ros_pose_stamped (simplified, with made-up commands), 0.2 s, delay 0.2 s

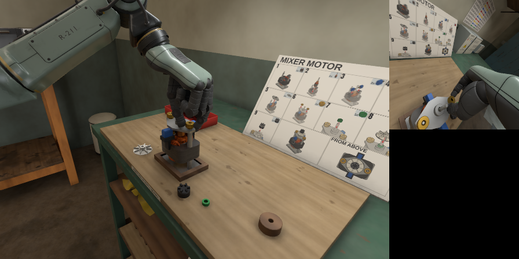R 647 81 157, 0 0 -100, 77 -64 0, 8, tips 18 37 149, 21 74 150, 8 54 75, -13 52 67. Camera 524 -346 350, 27 86 -43, 96 -29 2
pose: {position: {x: 0.6473, y: 0.0808, z: 0.1568}, orientation: {x: -0.905, y: -0.426, z: -0.001, w: 0.001}}
gripper: {position: 0.0083}
thumb: {thumb_x: 0.0179, thumb_y: 0.0369, thumb_z: 0.1485}
index: {index_x: 0.0213, index_y: 0.0743, index_z: 0.1498}
middle: {middle_x: 0.0085, middle_y: 0.0545, middle_z: 0.0754}
ring: {ring_x: -0.0133, ring_y: 0.0521, ring_z: 0.0670}

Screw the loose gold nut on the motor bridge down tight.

pose: {position: {x: 0.6485, y: 0.0808, z: 0.1570}, orientation: {x: -0.761, y: -0.649, z: 0.002, w: 0.000}}
gripper: {position: 0.0136}
thumb: {thumb_x: 0.0192, thumb_y: 0.0338, thumb_z: 0.1486}
index: {index_x: 0.0213, index_y: 0.0773, index_z: 0.1498}
middle: {middle_x: 0.0085, middle_y: 0.0545, middle_z: 0.0753}
ring: {ring_x: -0.0133, ring_y: 0.0522, ring_z: 0.0669}
